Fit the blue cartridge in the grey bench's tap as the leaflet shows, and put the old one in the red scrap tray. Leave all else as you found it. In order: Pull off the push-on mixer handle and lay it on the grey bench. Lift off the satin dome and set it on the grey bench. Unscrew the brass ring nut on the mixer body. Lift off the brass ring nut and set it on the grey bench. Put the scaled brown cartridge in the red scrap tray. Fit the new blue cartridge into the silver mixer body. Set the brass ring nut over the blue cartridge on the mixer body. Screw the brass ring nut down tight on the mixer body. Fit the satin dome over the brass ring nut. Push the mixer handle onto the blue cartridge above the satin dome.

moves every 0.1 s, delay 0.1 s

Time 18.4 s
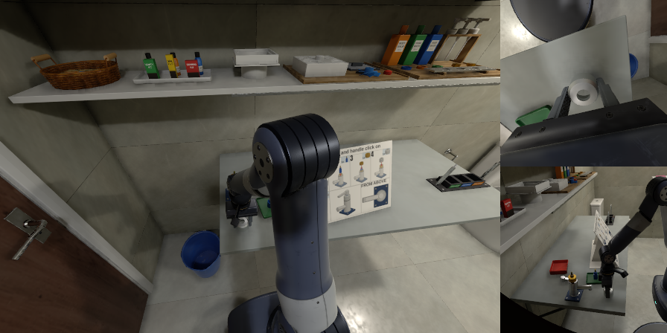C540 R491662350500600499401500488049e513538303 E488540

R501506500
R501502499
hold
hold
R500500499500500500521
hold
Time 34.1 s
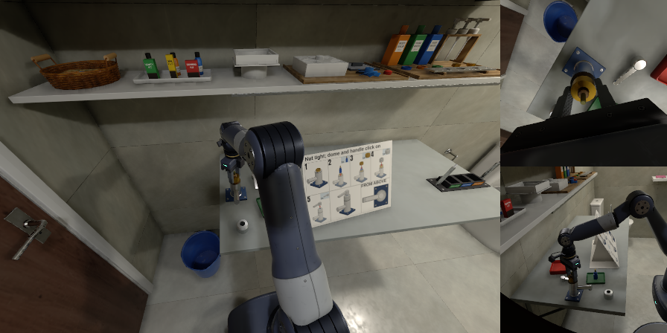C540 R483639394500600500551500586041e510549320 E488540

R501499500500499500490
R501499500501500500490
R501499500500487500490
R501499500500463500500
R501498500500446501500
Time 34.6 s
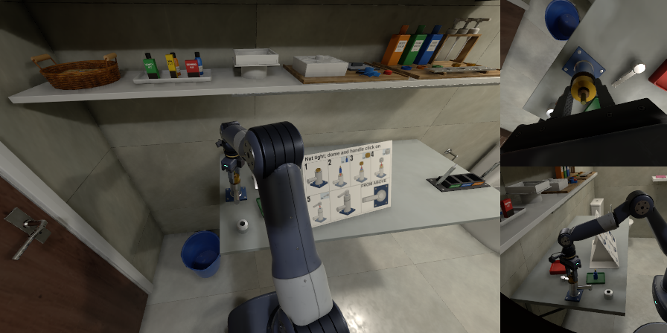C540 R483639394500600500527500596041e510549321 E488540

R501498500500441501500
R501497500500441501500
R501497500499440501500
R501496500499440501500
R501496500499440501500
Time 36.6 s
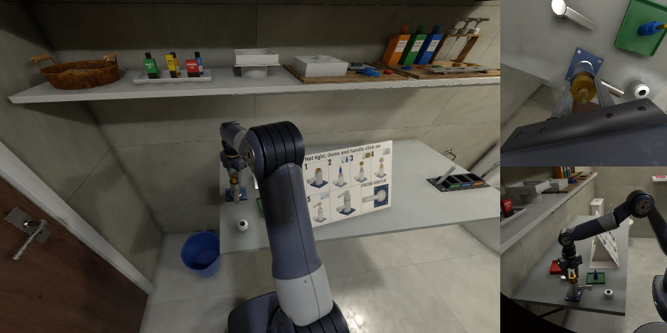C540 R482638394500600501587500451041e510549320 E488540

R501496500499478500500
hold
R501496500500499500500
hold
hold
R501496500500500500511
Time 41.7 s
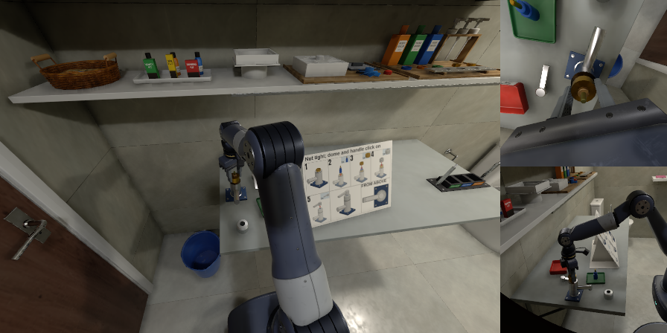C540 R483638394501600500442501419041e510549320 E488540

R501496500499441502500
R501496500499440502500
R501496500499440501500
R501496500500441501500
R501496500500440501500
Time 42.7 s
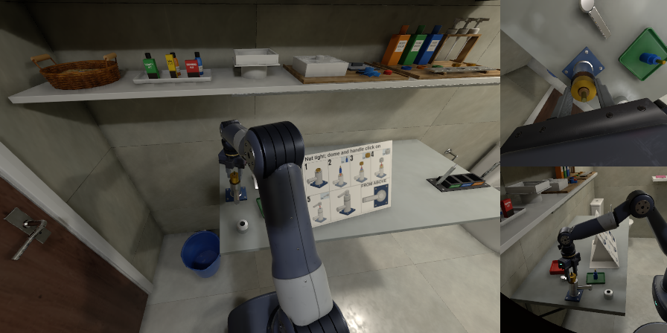C540 R482637394501600500595499469041e510549320 E488540

hold
R501487499500505501500
R501475499500510500500
R502470499500516500500
R504473500500521500500
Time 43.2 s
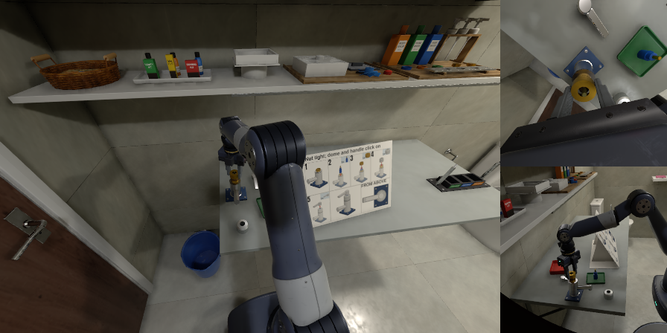C540 R482631394500600500591500459041e511547318 E488540

R513481503500526500500
R523489507500531500500
R532495510500539500500
R536497511500545499500
R537499510500548499500
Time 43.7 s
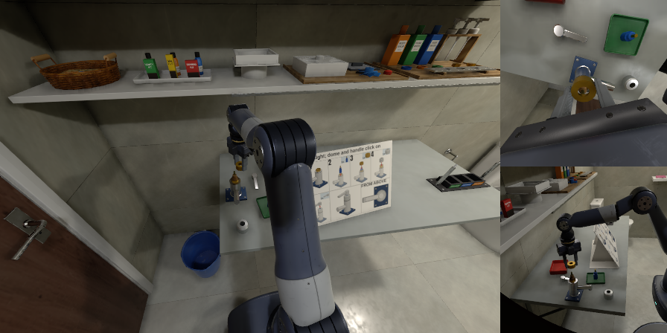C540 R493623398500600500551500414041e516547319 E488540

R536500510500549499500
R534501510500548499500
R533504510501548499500
R532511509501549499500
R531517508500549500500
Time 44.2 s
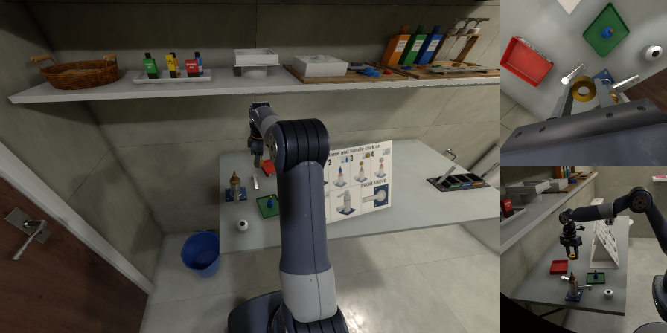C540 R512625404500600500461500408041e524548322 E488540

R527525507500549500500
R522533506500548499500
R517542504500546499500
R512546503501541499500
R507548501501525500500
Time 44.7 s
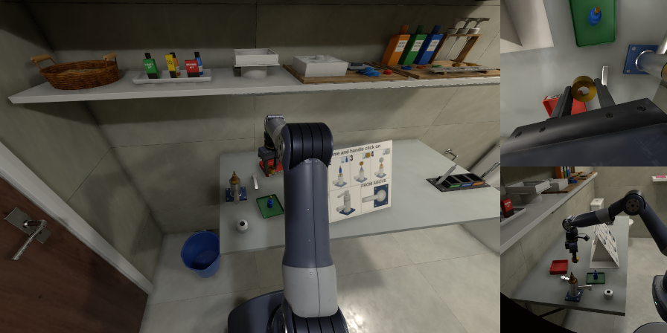C540 R525644407500600499404500473041e528555330 E488540

R503544500
R502535499500501500500
R501523499
R500516498
R500511499
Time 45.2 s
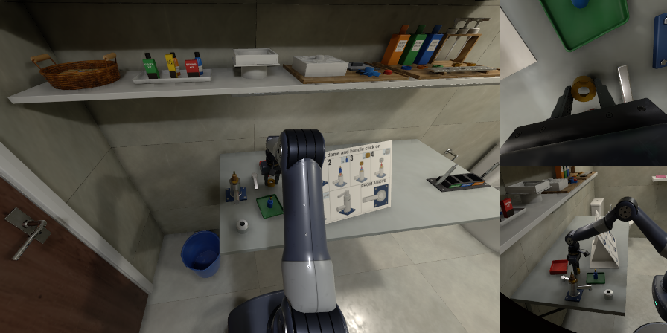C540 R526662408500600500401500487041e528561335 E488540

R500506499
hold
hold
R500502499500500500521
hold
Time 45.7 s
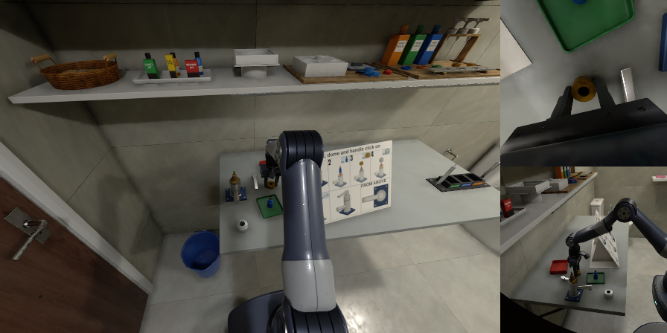C540 R526665408500600500401500487041e528562336 E488540

hold
R501499499
hold
hold
R500493499
R500481499
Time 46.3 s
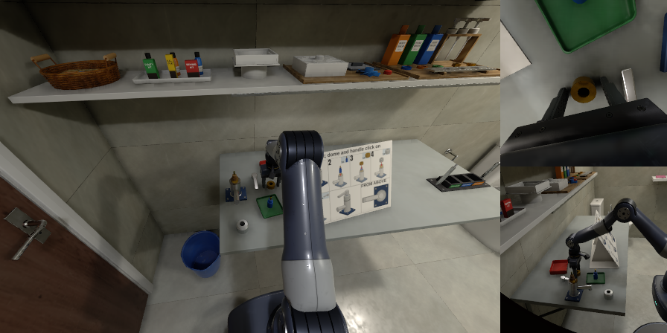C540 R526665408500600500401500487062e528561336 E488540

R500468500500500500482
R500456500
R497449499502499500500
R493447497504497501500
R486451495505496501500
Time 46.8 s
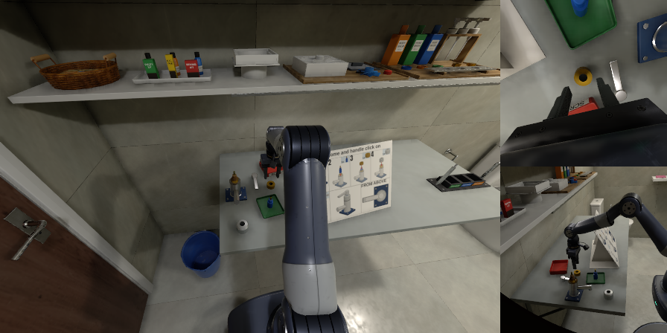C540 R525644407500600502401500486044e528552327 E488540

R478454493505495501500
R469462490506494501500
R461473487507493501500
R455484485507493502500
R452493484506494502500
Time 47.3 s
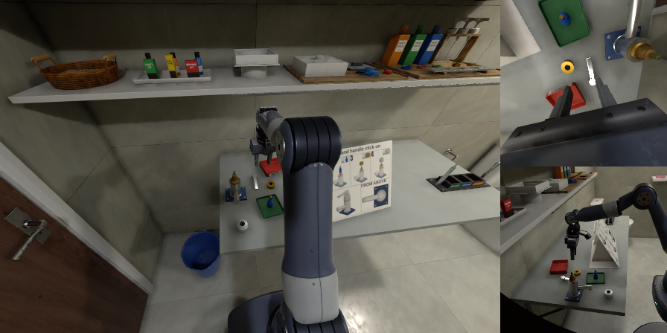C540 R508624403497599514403501475044e522542314 E488540

R452498484506495502500
R454499485506495502500
R463504487504496502500
R475512490503497502500
R486517494
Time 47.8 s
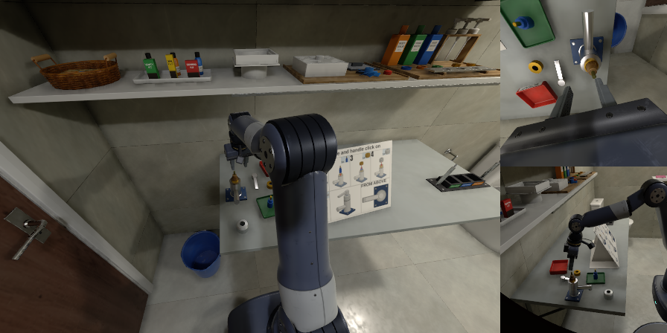C540 R485625395492597523406501466044e515540307 E488540

R495518498501499501500
R500518499
R501515499
R501509499
hold
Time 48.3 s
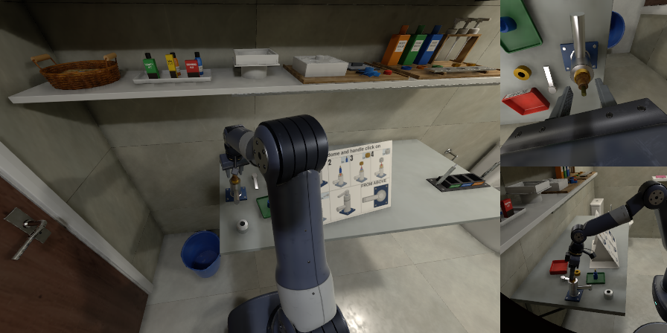C540 R482634395491597524406500465044e514541309 E488540

hold
R501499500500500500460
R501499500500500500460
R501499499500500500460
hold
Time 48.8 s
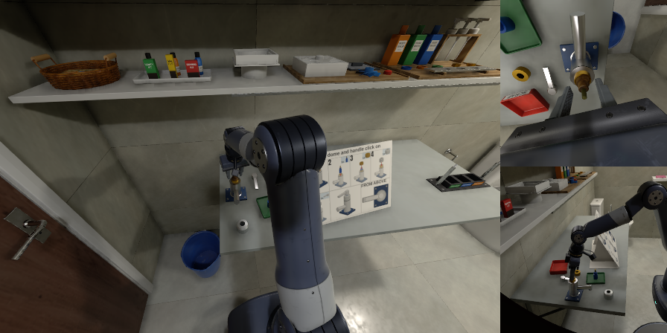C540 R482635395491597524406500465044e514541309 E488540

hold
R500500500500500500460
hold
hold
R501499499
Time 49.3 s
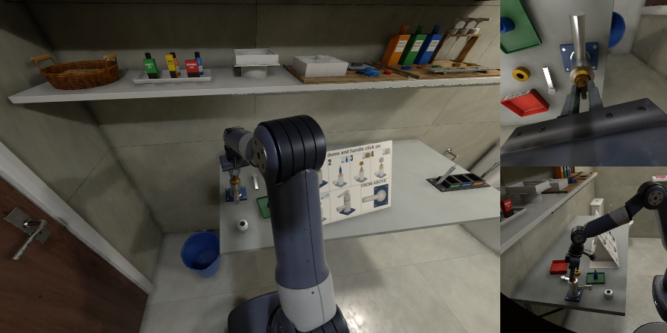C540 R482635395491597524406500465016e514541310 E488540

hold
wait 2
R501493499
R501486500
R501481500
R502479501
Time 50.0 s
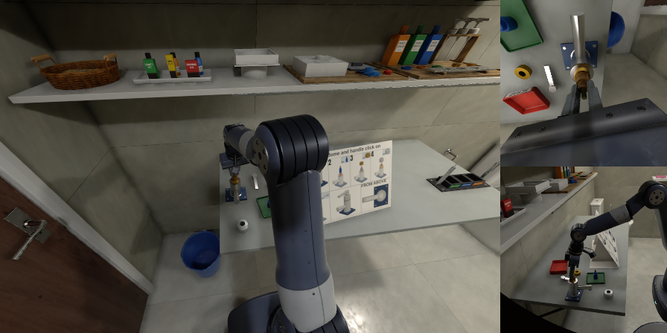C540 R482630395491597524406500465016e515540308 E488540

R508482506
R516488514500502500500
R526494525500504500500
R534498533500505500500
R538500537500507500500
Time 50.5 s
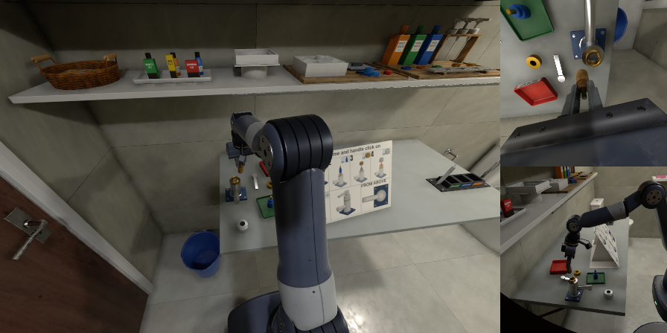C540 R493624405492597524405500470016e518542313 E488540

R539500538501508500500
R539500537501509500500
R539500537501509500500
R539502537501509500500
R539506536500509500500
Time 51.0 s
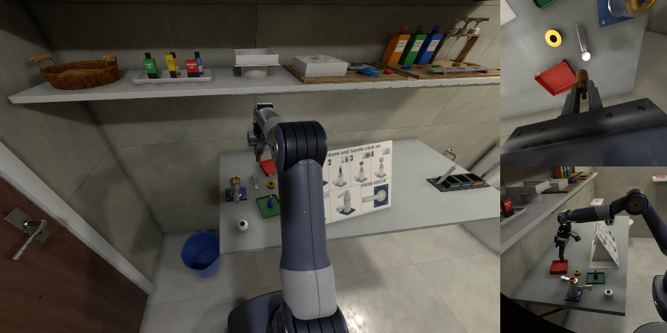C540 R514625426496597525401500486016e524553328 E488540

R537513535500509500500
R534520533501508499500
R527528526501506499500
R521534518501505500500
R511531510501503500500
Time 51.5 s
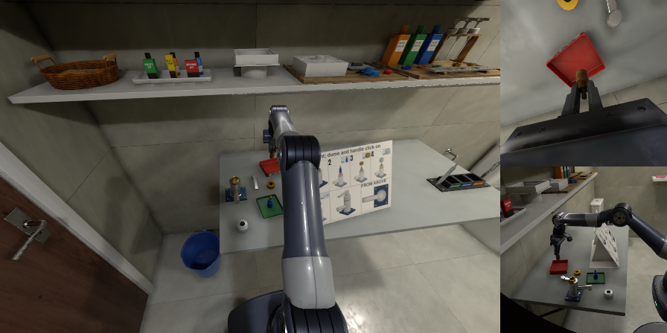C540 R531638442500597525400500499016e530571343 E488540

R504522503501502500500
R501511500500501500500
R501503499
hold
hold
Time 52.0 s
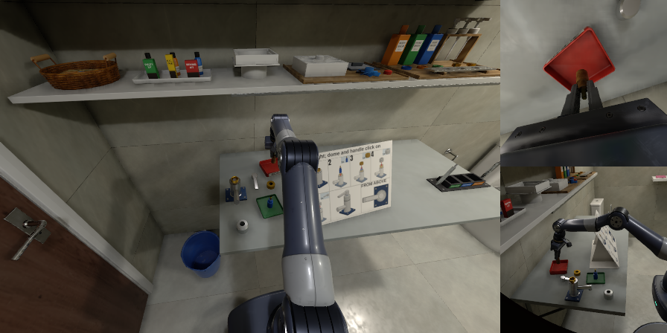C540 R532644443500597526400500501016e531573345 E488540

hold
hold
R499499499
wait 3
R500508498
R500517498
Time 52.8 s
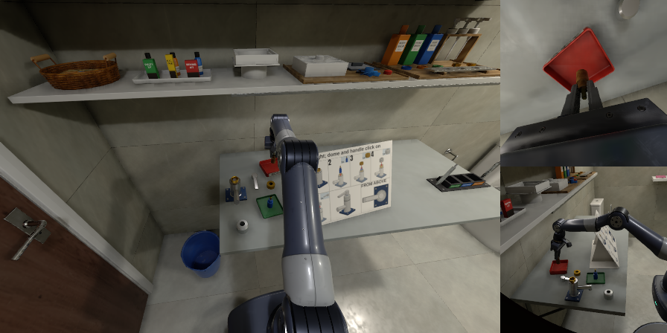C540 R532646443500597526400500501016e531573345 E488540

R500520499
R501518499
R501514499
R500510499
R500505499
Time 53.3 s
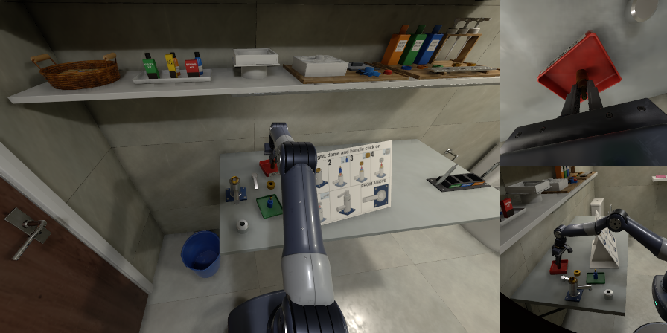C540 R532655443500597526400500501016e531576346 E488540

hold
hold
R500502499500500500528
hold
hold
hold
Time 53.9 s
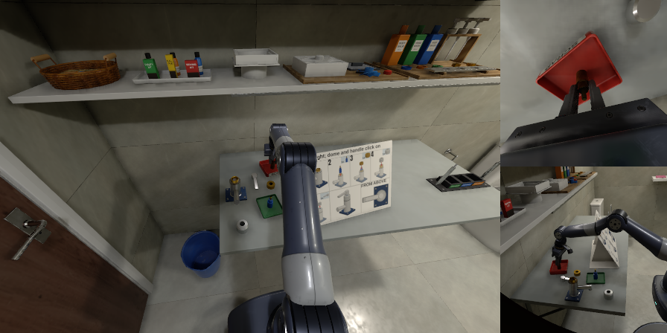C540 R532656443500597526400500501030e531576346 E488540

hold
hold
R501493499
R501483499
R500475498
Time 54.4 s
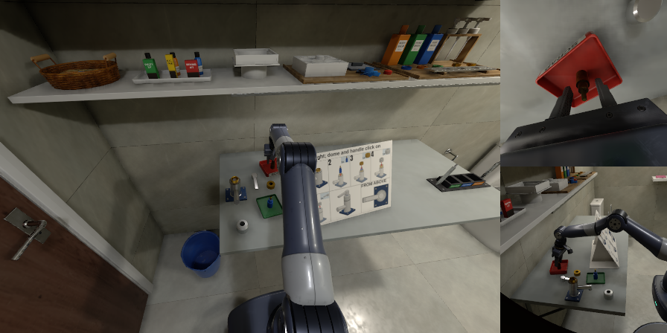C540 R532655443500597526400500501044e531576346 E488540

R499473497
R498476489499499500500
R497483477498499500500
R496489464496498500500
R494495455495497500500
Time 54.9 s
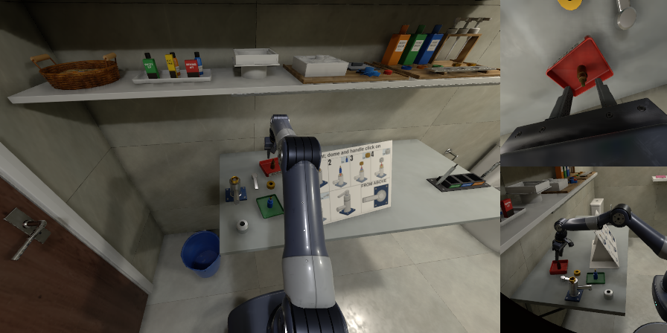C540 R531642436500597524400500500044e530564338 E488540

R493498450494497500500
R493499448493497500500
R493499448492496500500
R493499448492496499500
R493499449493497499500
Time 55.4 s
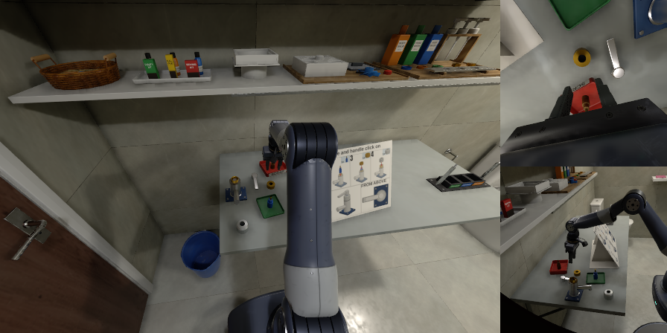C540 R526642409499599512400500493044e529548323 E488540

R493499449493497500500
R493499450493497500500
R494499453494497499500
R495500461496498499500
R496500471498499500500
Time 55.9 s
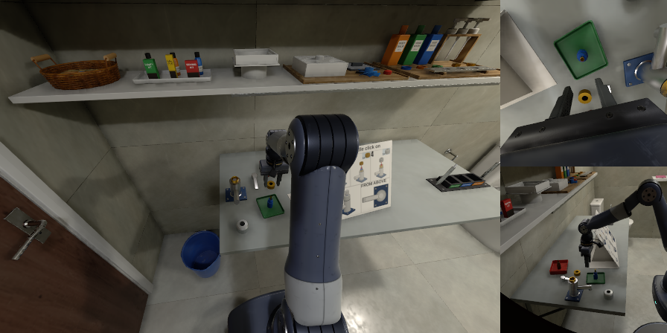C540 R523642382500600501401500488044e527539309 E488540

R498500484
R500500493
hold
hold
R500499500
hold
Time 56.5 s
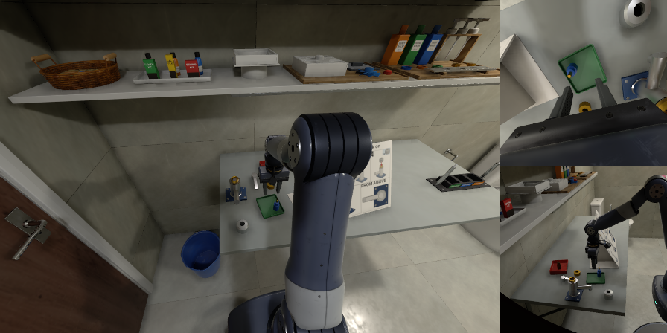C540 R522642377500600500401500487044e527538306 E488540

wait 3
R509503495
R517507490
R517512489
R511516492
R506520496
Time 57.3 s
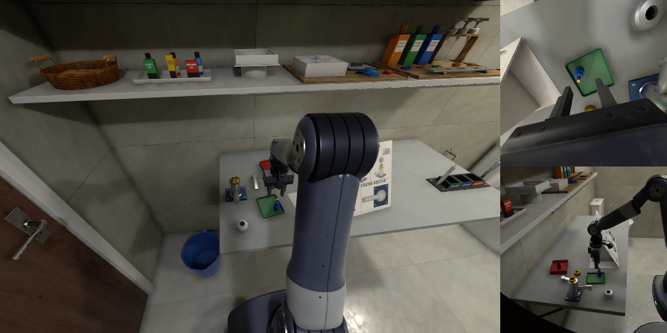C540 R527646373500600500401500487044e529538306 E488540

R503521498
R501517499
R500512499
R500506499
hold
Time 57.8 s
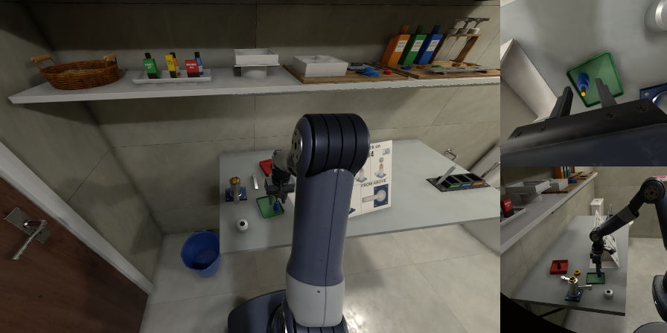C540 R528655373500600500401500487044e529540310 E488540

hold
R500500500500500500460
R500500500500500500460
R500499499500500500460
R500499499500500500466
hold
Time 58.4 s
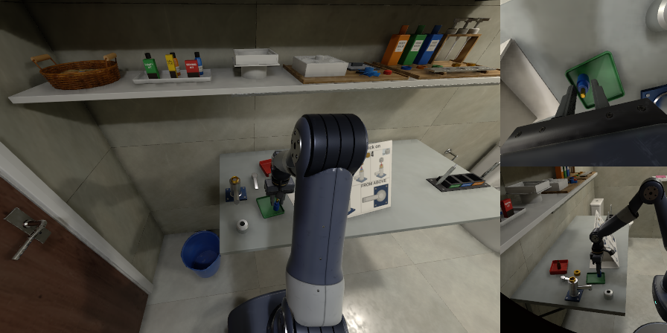C540 R528655373500600500401500487021e529540310 E488540

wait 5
R501501499
hold
hold
R501490499
R501477500
R499464501
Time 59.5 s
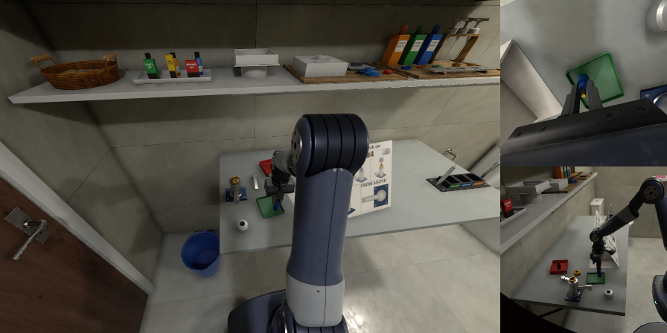C540 R528652372500600500401500487016e529538307 E488540

R496456502
R490453504
R483456508
R473465512
R465474516
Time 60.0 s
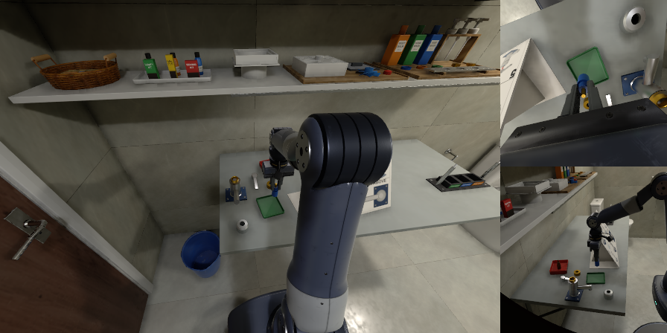C540 R524631375500600500401500487016e528535300 E488540

R460485519
R457493520
R456498520
R455499521
R457500520
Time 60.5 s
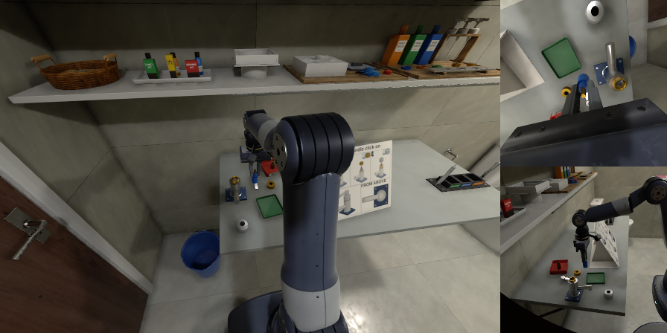C540 R499623386500600500401500487016e518541310 E488540

R461500517
R470500513
R480499509
R491499504
hold
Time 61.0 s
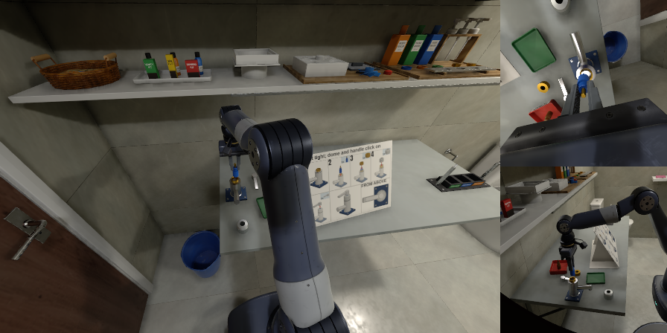C540 R482623394500600500401500487016e511547317 E488540

R501499499
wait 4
R502498499
hold
hold
hold
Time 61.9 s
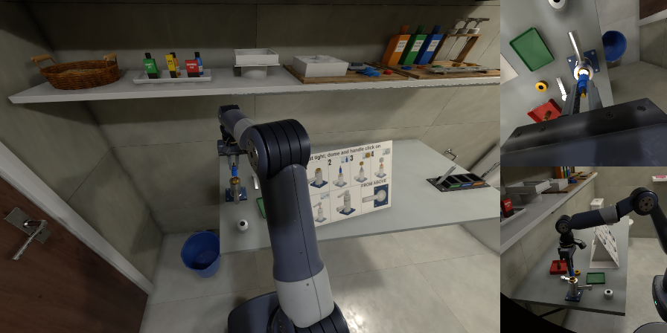C540 R483623394500600500401500487016e511546317 E488540

R500506499
R500513499
R501513499
R501509499
R501507499
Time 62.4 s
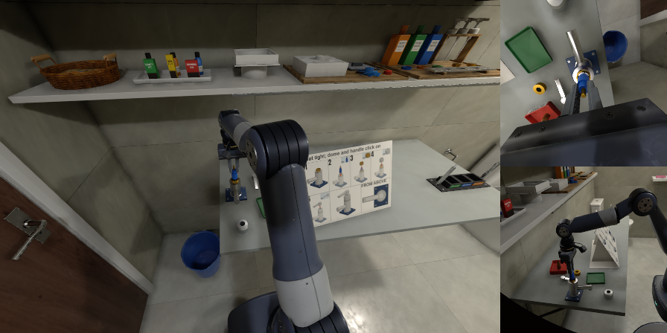C540 R482629394500600500401500487016e511547318 E488540

R501506499
R501503499
hold
hold
R501506500
R501513500
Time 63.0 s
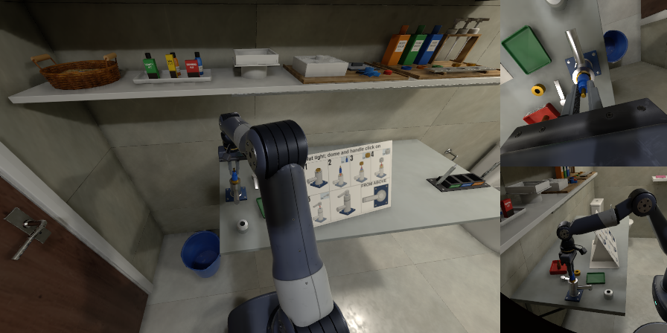C540 R482631394500600500401500487016e511548319 E488540

R501513499
R500508499
R500504499
hold
hold
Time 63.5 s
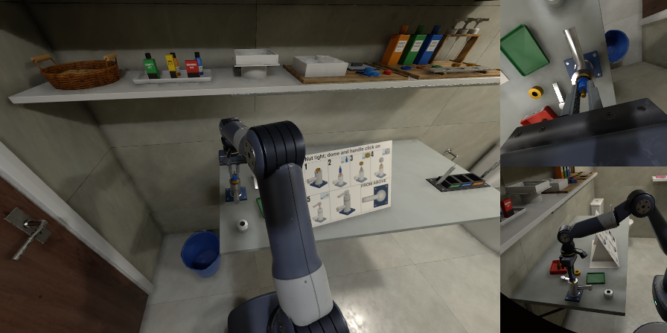C540 R482635394500600500401500487016e510549320 E488540

R501502500
R501500500500500500528
hold
R500500499
hold
hold
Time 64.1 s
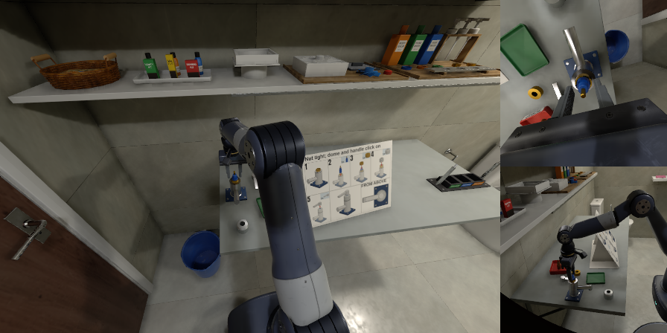C540 R482635394500600500401500487044e510549320 E488540

hold
R501497499500500500518
R501488499
R501478500
R502475500
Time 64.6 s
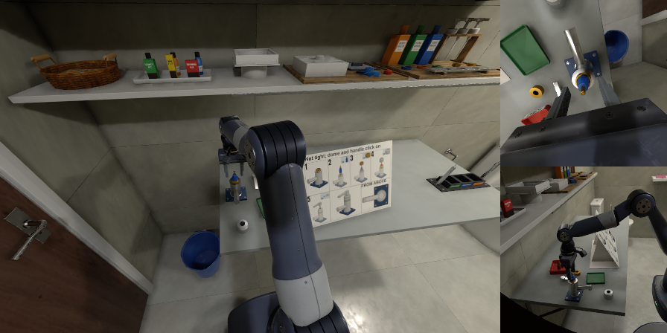C540 R482630394500600500401500487062e511548318 E488540

R506478501
R517485504
R529491508
R540496512
R546499513
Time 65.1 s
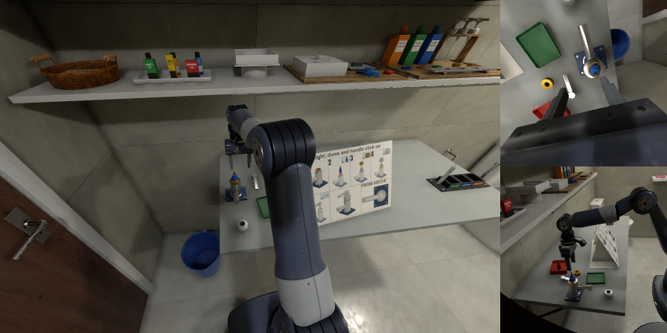C540 R494623398500600500401500487062e516546318 E488540

R548501514
R548504514
R545514513500500500500
R540525511
R531535509
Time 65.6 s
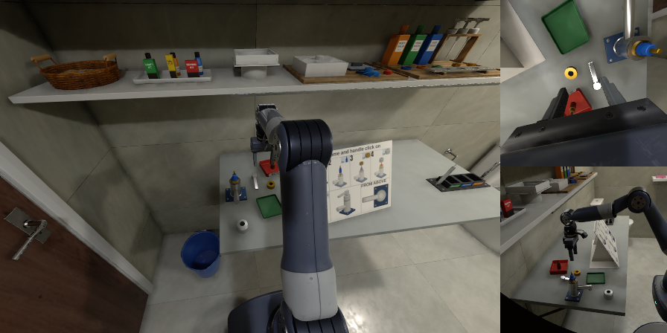C540 R517628405500600500401500487062e524548323 E488540

R523542506
R515544503
R509542501
R504533500
R502523499
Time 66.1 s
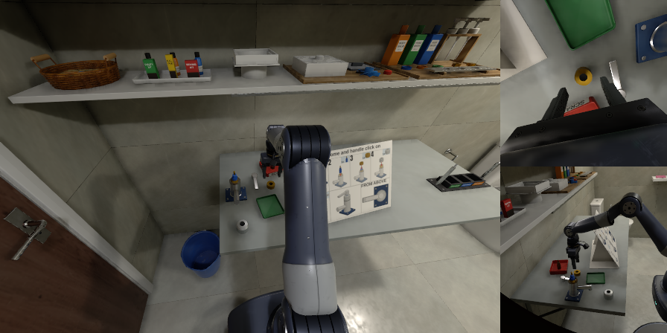C540 R526652407500600499401500487062e528557332 E488540

R501510499
R500503499
hold
hold
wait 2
R500507499
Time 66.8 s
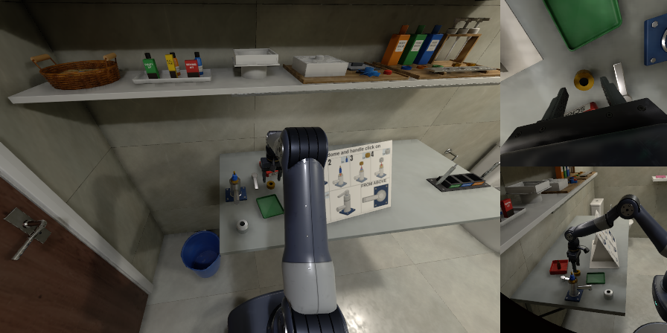C540 R526655407500600500401500487062e528558333 E488540

R500515499
R500517499
R501515499
R501512499
R500509499
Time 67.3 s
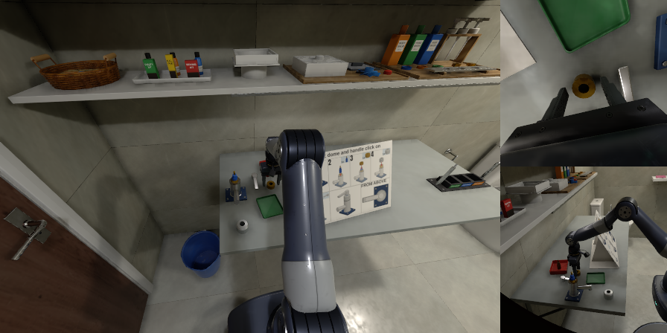C540 R526664407500600500401500487062e528561336 E488540

R500505499
hold
hold
R501499499500500500460
R500499499500500500460
R500499499500500500460
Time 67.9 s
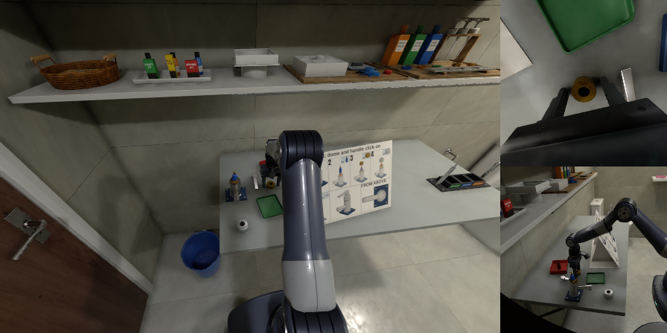C540 R526665407500600500401500487058e528561336 E488540

R500499499500500500460
R501499499500500500460
R501499499501500500490
R500499499501500500490
R500499499500500500490
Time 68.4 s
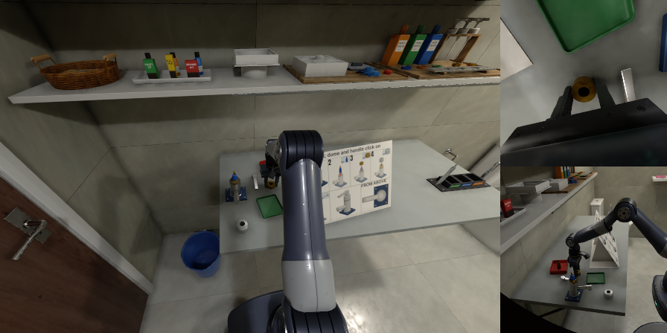C540 R526665407500600500401500487041e528561336 E488540

hold
hold
hold
hold
R501487499
R500473499
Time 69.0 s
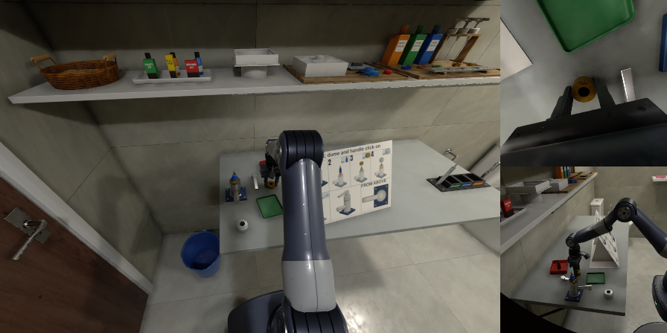C540 R526663407500600500401500487041e528560335 E488540

R499459499500499501500
R497451499500495501500
R495450498500478500500
R492457497500460500500
R489464496500452500500
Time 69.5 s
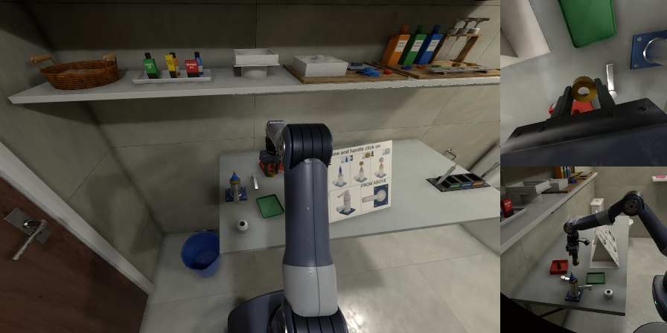C540 R524639407500600500410500456041e527552327 E488540

R487470495500451500500
R486475494500450500500
R484478494500450501500
R481483493499450501500
R479487493500450500500
